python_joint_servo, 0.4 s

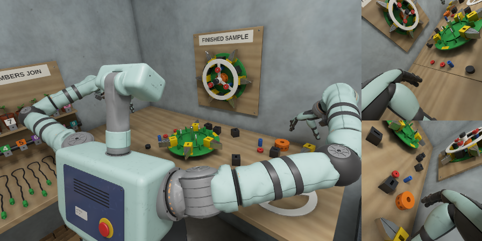R joints 83 86 -49 64 144 -90 -39, 625 -457 958, 19 -11 -98, 50 86 0, 81, tips 13 -10 103, 20 89 104, 6 90 105. L joints 114 117 -77 113 143 -79 10, 468 368 1019, -1 -1 -100, -82 57 0, 81, tips 13 10 103, 20 -90 104, 6 -89 105. Torso joints 118. Base. Camera -178 -394 1363, 77 49 -41, 49 -87 -11
right.servo_j([1.456, 1.507, -0.857, 1.120, 2.517, -1.563, -0.672])
right.gripper.move(0.081)
right.move_thumb(0.013, -0.010, 0.103)
right.move_index(0.020, 0.089, 0.104)
right.move_middle(0.006, 0.090, 0.105)
left.servo_j([1.997, 2.035, -1.350, 1.964, 2.493, -1.376, 0.180])
left.gripper.move(0.081)
left.move_thumb(0.013, 0.010, 0.103)
left.move_index(0.020, -0.090, 0.104)
left.move_middle(0.006, -0.089, 0.105)
torso.move(0.118)
base.move(0.000, 0.000, 0.000)

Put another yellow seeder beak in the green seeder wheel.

right.servo_j([1.419, 1.402, -0.835, 0.933, 2.511, -1.584, -0.861])
right.gripper.move(0.053)
right.move_thumb(0.013, 0.007, 0.104)
right.move_index(0.020, 0.070, 0.106)
right.move_middle(0.006, 0.072, 0.105)
left.move_index(0.020, -0.090, 0.105)
left.move_middle(0.005, -0.089, 0.105)
